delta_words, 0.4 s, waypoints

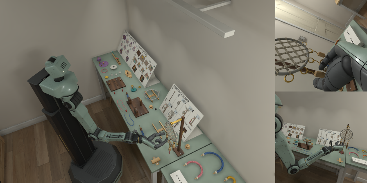R 104 1305 837, 91 -17 37, 40 23 -89, 14, tips 19 32 148, 21 79 150, 9 51 84, -14 49 76. Base. Camera 1519, -5 70 71, 100 7 0

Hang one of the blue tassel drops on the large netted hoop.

R left 22 up 2 near 11 tipaway 0 open 1t500500500i500501500m500500503r500500503 B500500500
